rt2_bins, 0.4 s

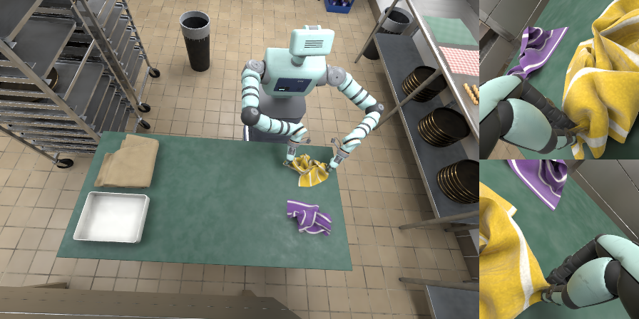R 515 -15 42, 7 -2 -100, 94 -34 7, 0, tips 12 32 105, 18 43 106, 4 42 106. L 553 216 43, 6 -4 -100, -84 54 -7, 0, tips 11 -30 105, 16 -41 105, 5 -41 106. Base. Camera 1022 -376 1147, -43 7 -90, 2 100 7

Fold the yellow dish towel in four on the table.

0 129 91 131 128 128 135 255 128 128 128 128 128 128 128 128 128 128 126 131 128 128 128 255 128 128 128 128 128 128 128 128 128 128 128 128
